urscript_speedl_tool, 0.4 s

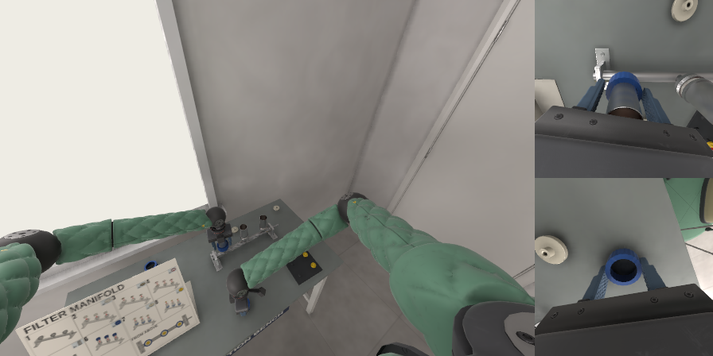R -103 891 300, 0 100 0, 19 0 -98, 54. L -223 802 530, 0 100 0, 94 0 34, 65. Base. Camera 1710, 0 59 81, 100 0 0

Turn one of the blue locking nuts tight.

speedl(in_tool([0.000, 0.000, 0.000, 0.00, 0.00, 0.00]), a=5) # right
rq_move(152) # right
speedl(in_tool([-0.001, 0.000, -0.001, 0.00, -0.01, -1.03]), a=5) # left
rq_move(142) # left
set_base([0.000, 0.000, 0.000])
